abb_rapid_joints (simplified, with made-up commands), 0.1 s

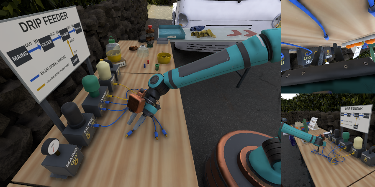R joints 17 12 110 68 51 -105, 817 -59 830, 57 59 -58, -72 70 0, 30. Camera 760 291 1308, 3 -77 -64, -100 -1 -4
MoveAbsJ [16.8,11.7,110.1,68.1,51.5,-105.2], v10, fine, tool0;
g_MoveTo 29.9;

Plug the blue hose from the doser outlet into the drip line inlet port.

MoveAbsJ [15.6,13.8,110.4,70.2,50.1,-107.7], v150, fine, tool0;
